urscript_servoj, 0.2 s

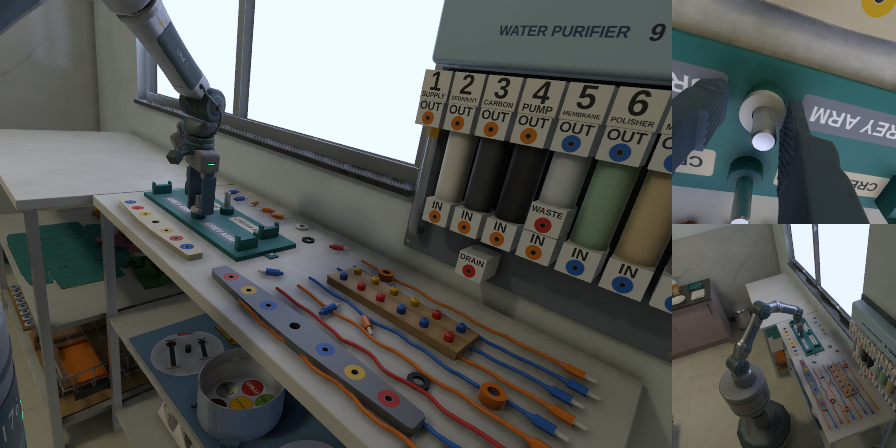R joints -44 42 88 7 48 24, 464 457 881, -3 10 -99, -28 95 10, 44. Torso joints 134. Base. Camera 292 -493 1197, 50 80 -33, 87 -48 15
servoj([-0.7764, 0.7252, 1.5345, 0.1192, 0.8308, 0.4115])
rq_move(131)
set_torso([0.134])
set_base([0.000, 0.000, 0.0000])

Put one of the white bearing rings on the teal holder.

servoj([-0.7761, 0.7202, 1.5330, 0.1169, 0.8377, 0.4135])
set_base([0.000, 0.000, -0.0001])
